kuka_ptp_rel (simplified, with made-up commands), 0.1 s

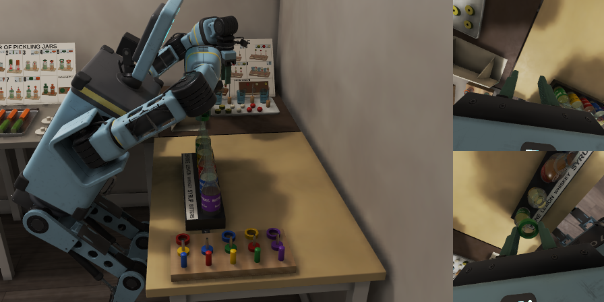R joints 154 6 -88 99 -59 91 -49, 376 48 227, -1 0 -100, -61 -79 1, 38. L joints 149 62 -83 105 111 -114 69, 450 340 260, 0 -1 -100, 34 -94 1, 42. Torso joints 296. Base. Camera 466 -1449 861, -1 89 -46, 100 1 1

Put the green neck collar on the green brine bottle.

R: PTP_REL {A1 -0.20, A2 -1.86, A3 -0.08, A4 -1.57, A5 -0.27, A6 -0.20, A7 0.21}
R: GRIP(28.2)
